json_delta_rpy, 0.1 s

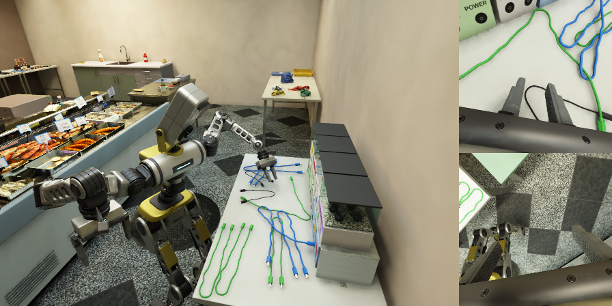R 350 -460 362, 0 0 -100, 0 -100 0, 110. L 284 484 99, 64 -21 -74, -31 -95 0, 32. Base. Camera 956 -627 911, -60 66 -45, 75 66 -2

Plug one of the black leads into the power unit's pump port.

{"left": {"position": {"x": -22.0, "y": 8.8, "z": -4.3}, "rotation": {"roll": -0.1, "pitch": 0.2, "yaw": -2.5}}}
